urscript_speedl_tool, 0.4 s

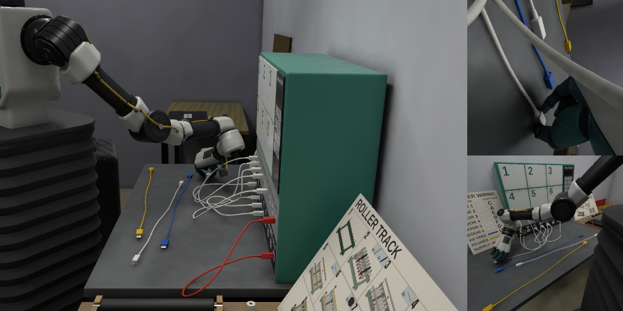R -83 553 1618, 9 75 65, -99 0 14, 6, tips 15 33 124, 15 63 126, 7 44 74, -10 40 66, -21 39 59. Base. Camera 1386, 1 28 96, 100 -2 0

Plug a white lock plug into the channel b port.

speedl(in_tool([0.000, 0.000, 0.000, 0.00, 0.00, 0.00]), a=5)
rq_move(255)
set_thumb([-0.001, 0.006, 0.001])
set_index([0.000, -0.014, 0.002])
set_middle([0.000, 0.000, 0.000])
set_ring([0.000, 0.000, 0.000])
set_little([0.000, 0.000, 0.000])
set_base([0.000, 0.000, 0.000])
